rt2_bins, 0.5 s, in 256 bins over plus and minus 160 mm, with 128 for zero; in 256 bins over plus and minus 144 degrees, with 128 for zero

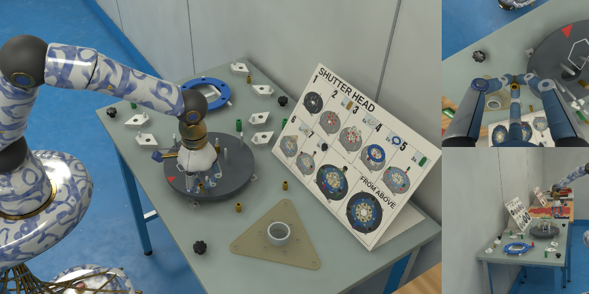R 458 -232 129, 1 0 -100, 79 61 1, 9, tips 0 -13 146, 9 5 146, -12 7 146. Base. Camera 178 -960 994, 31 66 -69, 89 -46 -4

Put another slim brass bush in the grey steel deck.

0 185 189 151 128 128 122 255 128 128 128 128 128 128 128 128 128 128 128 128
